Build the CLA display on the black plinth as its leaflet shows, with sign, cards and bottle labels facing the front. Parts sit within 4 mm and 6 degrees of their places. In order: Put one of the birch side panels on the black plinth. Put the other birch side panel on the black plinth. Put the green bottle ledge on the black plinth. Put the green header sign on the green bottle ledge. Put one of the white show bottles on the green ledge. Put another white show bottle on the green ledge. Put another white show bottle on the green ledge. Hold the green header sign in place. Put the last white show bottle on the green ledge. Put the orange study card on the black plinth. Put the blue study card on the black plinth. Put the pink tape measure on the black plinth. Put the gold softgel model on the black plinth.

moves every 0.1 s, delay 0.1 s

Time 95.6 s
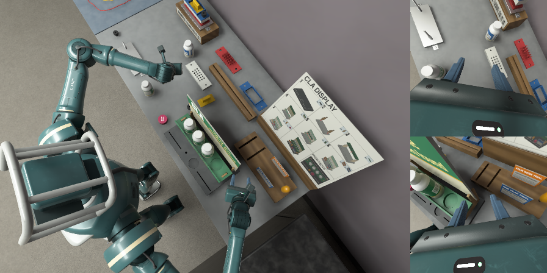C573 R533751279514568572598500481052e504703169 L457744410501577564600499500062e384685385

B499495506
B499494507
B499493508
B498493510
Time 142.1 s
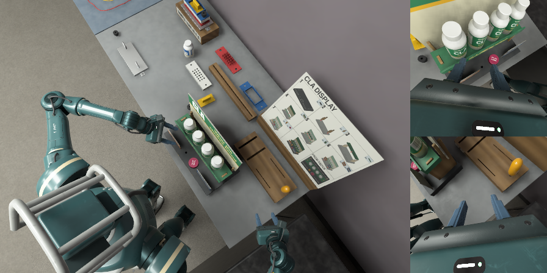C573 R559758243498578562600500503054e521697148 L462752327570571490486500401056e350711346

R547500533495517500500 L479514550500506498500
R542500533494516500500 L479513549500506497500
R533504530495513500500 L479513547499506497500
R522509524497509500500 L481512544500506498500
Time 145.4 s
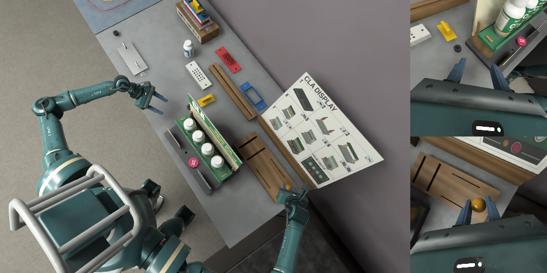C573 R586767271516584552596500470031e543703179 L447763364571567478471500404056e342714342

R468460506500507500500
R464458507500508500500
R462459507499508500500
R462460507499508501500
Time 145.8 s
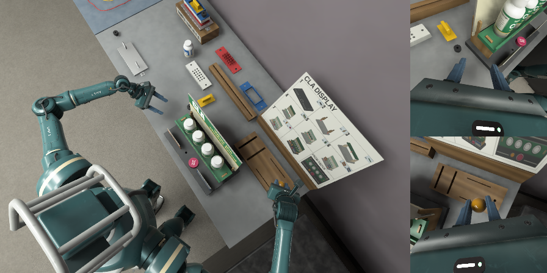C573 R573750274522584550592499461031e541700175 L447763364571567478471500404056e342714342

R462459507500508501500
R461459508500508501500
R460460508500507500500
R459461508500507500500e506487519
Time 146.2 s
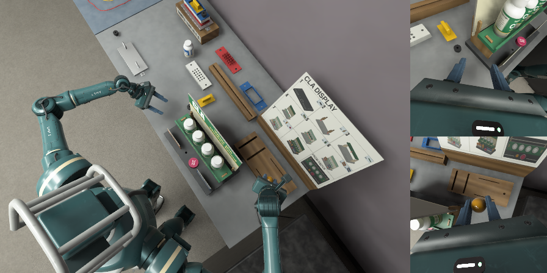C573 R557734277527584547587500451031e542698176 L447763364571567478471500404056e342714342

R458462507500507500500
R457464506500506500500
R455465506500505500500
R454466506500505500500
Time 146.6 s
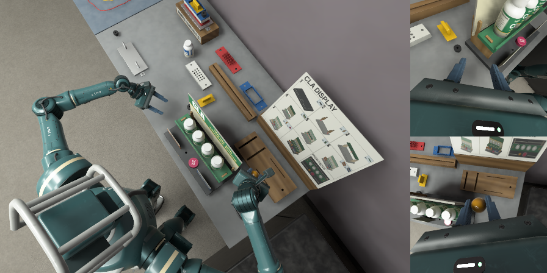C573 R540718280532584545582499443031e545692185 L447763364571567478471500404056e342714342

R454467506500505500500
R453468506501505500500
R452469506501505500500
R451476509501507500500e489464548
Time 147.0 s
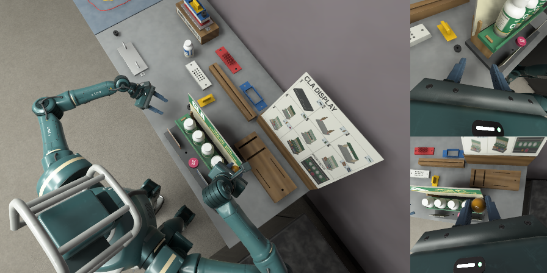C573 R521704283536583543577500437031e546683201 L447763364571567478471500404056e342714342

R450486513500509500500e481455547
R453504517500511500500e474454545
R458521519500513500500e472467549
R468536521501513500500e477487551
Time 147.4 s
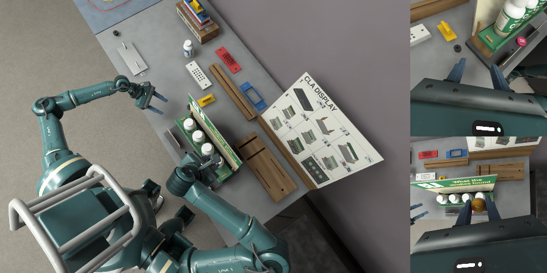C573 R501701289542583538568499426031e539665221 L447763364571567478471500404056e342714342

R476545521500512501500e480502550
R480549521500512501500
R480549520500512501500
R480549520500512501500 L500500500500500499500
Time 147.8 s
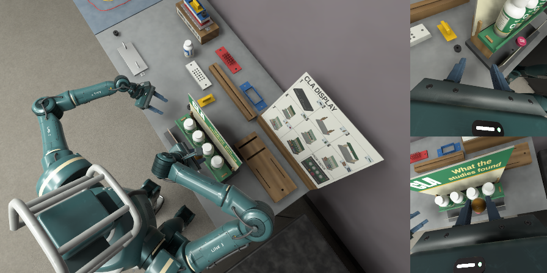C573 R491720298548583529553499415031e530664242 L447763364571567478471500404056e342713342

R481549520500511501500
R481549520501511501500
R481548520501512500500
R481548520500512500500
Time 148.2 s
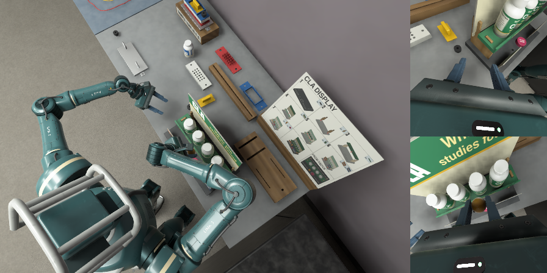C573 R483740306551583521538500408031e521674260 L447763364572566478471500404056e342714341

R481548520500511501500
R483544518501510501500
R486539515501509501500
R491528510500505501500
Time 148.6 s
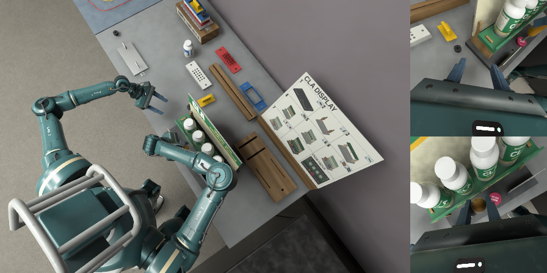C573 R476760314554583513523500403031e510687273 L447763364572566478471500404056e342714341

R495517505500502501500
R499507502
hold
hold
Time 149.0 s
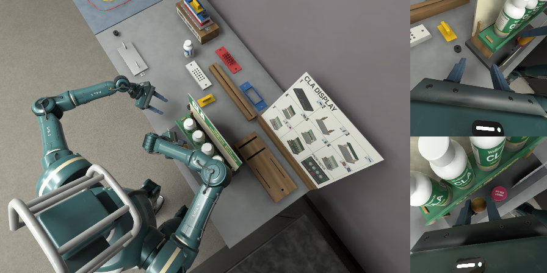C573 R474766316553584511519500402031e506693276 L447763364572566478471500404056e342714341

hold
R500506498499501500500
R500512497498501499500
R499514498498500499500
R499512499
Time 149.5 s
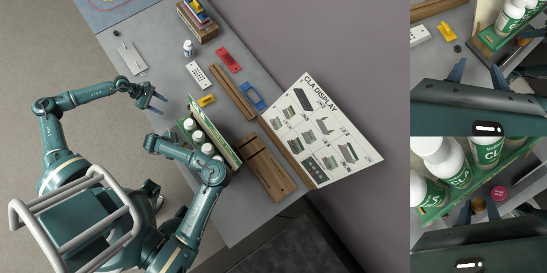C573 R474769315554584509518499402031e505694276 L447763364572566478471500404056e342714341

R500511499e498503501
R501510500
R501509500
R500509499
